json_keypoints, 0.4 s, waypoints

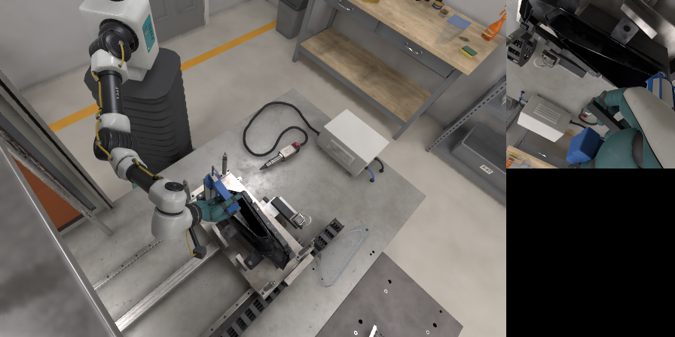R 492 -587 427, 73 68 3, -1 5 -100, 64, tips 18 16 128, 28 98 126, 4 91 125, -15 77 124, -28 87 110. Base. Camera 496 -915 1182, 4 51 -86, 99 12 11
{"arm": {"points": [404.2, -668.4, 424.2, 492.1, -588.4, 469.2, 491.6, -584.6, 385.6], "thumb": [18.2, 15.9, 127.6], "index": [27.7, 97.9, 125.5], "middle": [4.4, 91.3, 124.6], "ring": [-14.9, 76.7, 124.3], "little": [-28.1, 86.7, 109.9]}, "base": [0.0, 0.0, 0.000]}

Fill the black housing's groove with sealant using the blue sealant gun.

{"arm": {"points": [403.0, -667.5, 425.9, 491.6, -587.9, 466.7, 490.0, -583.6, 390.7], "thumb": [16.1, 30.8, 126.6], "index": [32.0, 115.4, 119.4], "middle": [4.5, 91.8, 124.9], "ring": [-14.1, 67.0, 123.4], "little": [-27.1, 77.6, 111.7]}, "base": [0.0, -0.1, 0.000]}
